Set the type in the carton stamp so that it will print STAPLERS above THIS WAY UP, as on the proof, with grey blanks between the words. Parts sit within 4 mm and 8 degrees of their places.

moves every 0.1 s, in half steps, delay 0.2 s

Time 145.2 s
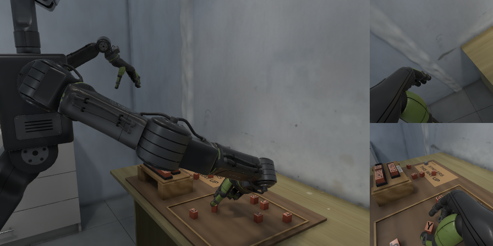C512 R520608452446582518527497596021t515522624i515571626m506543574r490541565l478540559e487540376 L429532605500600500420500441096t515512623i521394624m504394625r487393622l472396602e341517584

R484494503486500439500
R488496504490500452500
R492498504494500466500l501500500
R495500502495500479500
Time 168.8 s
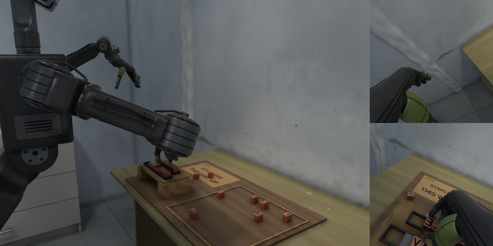C512 R479598510485595529584496554017t515525624i515570626m507543571r490542563l478540558e494547411 L429532605500600500420500441096t515512623i521394624m504394625r487393622l472396602e341517584

R499478497m500501502r500499501l501500501
R501478498t500498500i500501500r500499501
R511480500497496497500
R520486503492490493500r500500501
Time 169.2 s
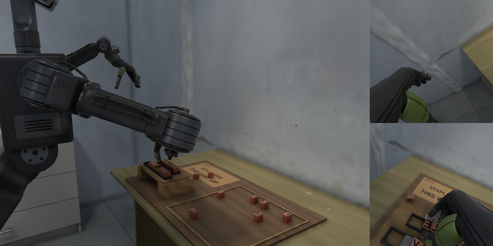C512 R479594510485595529584496554018t515524624i515570626m507543574r490541565l479540559e495544411 L429532605500600500420500440096t515512623i521394624m504394625r487393622l472396602e341517584

R537494510486482486500
R555504518479474482500l500499501
R574514524474466473500e511456540
R586522526470460465500
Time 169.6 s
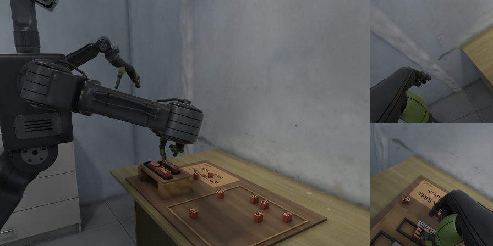C512 R486593511490598520578495563020t515522624i515571626m507544574r490540566l479540559e497540412 L429532605500600500420500441096t515512623i521394624m504394625r487393622l472396602e341517584

R581530524474464467500
R564536518481470471500
R541536509489480479500
R524534505494488487500
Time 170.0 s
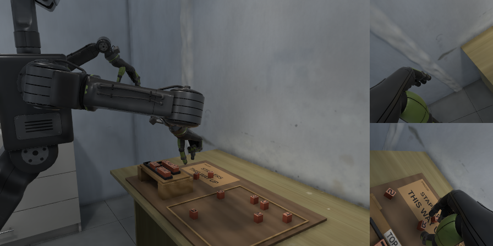C512 R504599516510600499557496582020t515522624i515571626m507544574r490540566l479539560e498533421 L429532605500600500420500441096t515512623i521394624m504394625r487393622l472396602e341517584

R510532502
R503526499501498498500
R499514497
R499502497
